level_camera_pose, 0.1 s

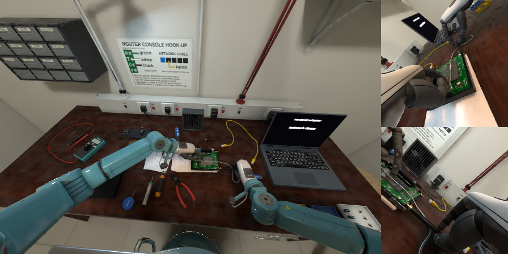R 216 572 272, 2 88 47, 3 -47 88, 2, tips 15 34 124, 16 58 125, 6 44 64. L -3 579 327, 14 99 4, -94 15 -30, 0, tips 33 -78 95, 29 -110 121, 5 -40 64. Base. Head 3 47. Camera 1343, 0 73 69, 100 0 0
R554643318502588547503453588002t500500500i500500500m500500500 L499645332514599504406515470000t500500500i500500500m500500500 B500500500 E500500

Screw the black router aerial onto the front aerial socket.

L499645332513599504406514470000t501500500i500504502 E499500
